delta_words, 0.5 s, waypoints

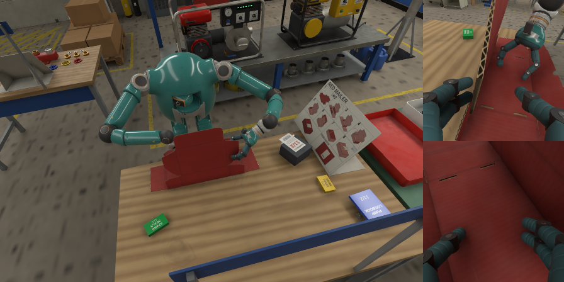R -143 989 741, 59 78 -18, -21 -7 -98, 79, tips 0 -48 146, 12 48 147, -12 48 147. L 28 884 736, -81 50 -32, -37 -1 93, 59, tips 0 39 146, 12 -37 146, -12 -37 146. Base. Camera 1812, -6 73 68, 100 8 0

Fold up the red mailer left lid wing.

R down 16 tipnear 1 tipleft 1 open 5t500496501i500501500m500501500 L right 10 down 10 near 100 tipaway 24 ccw 22 tipleft 7 close 1t500500500i500498501m500501500 B500500500
